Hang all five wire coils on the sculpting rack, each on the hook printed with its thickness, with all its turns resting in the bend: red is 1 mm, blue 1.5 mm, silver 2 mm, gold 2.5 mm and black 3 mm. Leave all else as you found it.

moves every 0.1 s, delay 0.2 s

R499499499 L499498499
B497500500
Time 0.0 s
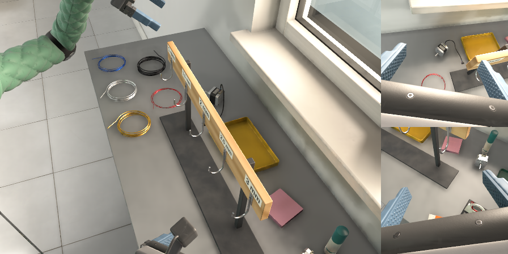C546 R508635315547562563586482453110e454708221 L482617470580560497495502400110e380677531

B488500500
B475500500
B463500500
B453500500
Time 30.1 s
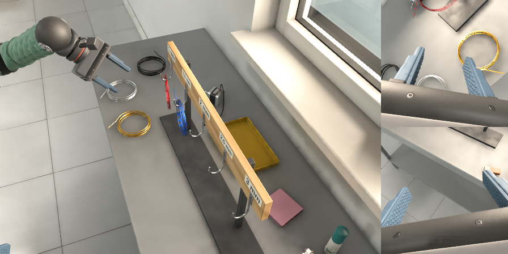C546 R439636310547562563586483453110e385708216 L452658454569572504458544421060e330682517

L472517548477464502500e464510508
L473518547480467501500e465510506
L475519546483471500500
L481515537490481500500
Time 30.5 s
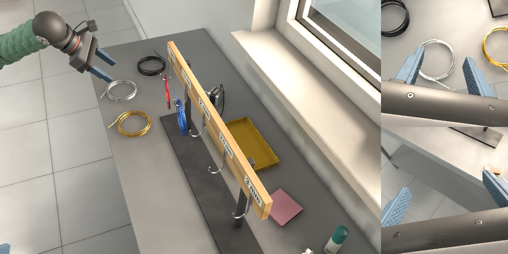C546 R438636310547562563586483453110e384708215 L440665474562577512504512401060e314684522

L487510525
L494505513500498501500
L497501505
hold
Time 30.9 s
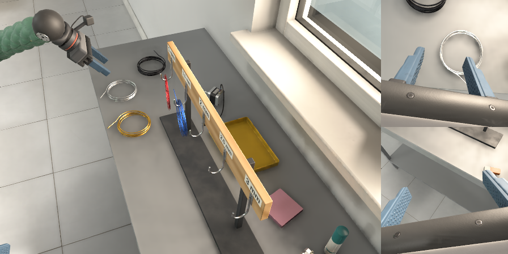C546 R439636310547562563586483453110e384708215 L433671488559579516526500404060e299684525

hold
hold
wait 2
L499498498
hold
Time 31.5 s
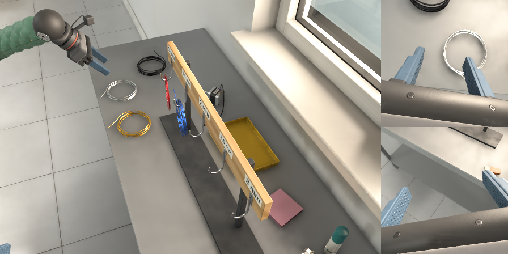C546 R439636310547562563586483453110e385708215 L433671488559579517527500404060e298683526

hold
hold
L505505501500500499463
L512513503
L519521505
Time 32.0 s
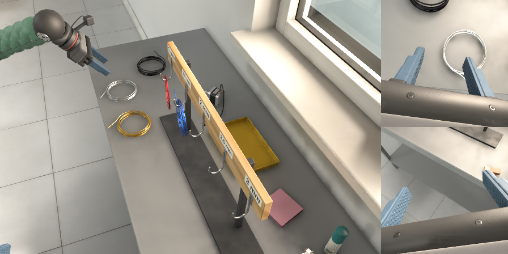C546 R439636310547562563586483453110e384708215 L433671488559579517527500404060e298683526

L520524505500500500500
L514525503
L505522500
L499516499
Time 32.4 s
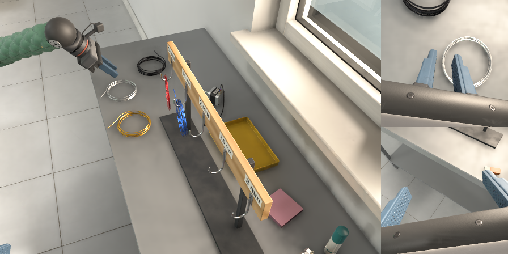C546 R439636310547562563586483453110e384708215 L440680490559579516527500404023e301688523

L499510499
L499504499
hold
hold
